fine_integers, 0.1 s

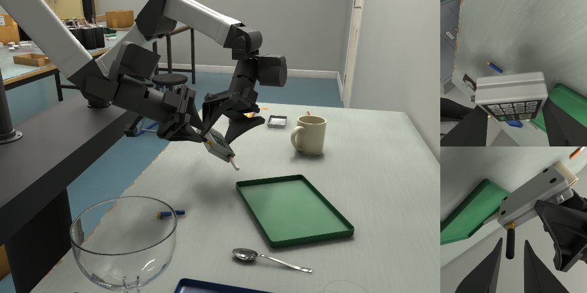R 442 -15 148, 82 35 -45, 4 75 66, 27. L 462 62 110, -17 -67 -72, 64 48 -60, 65. Camera 620 -790 448, -15 91 -38, 99 17 0
44246,-1484,14795,4509,20723,7582,2739,46243,6165,11008,10747,26115,-11273,6453

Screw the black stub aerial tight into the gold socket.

44183,-1369,14742,-163,20292,6287,2739,46244,6166,11010,10737,26123,-11262,5426
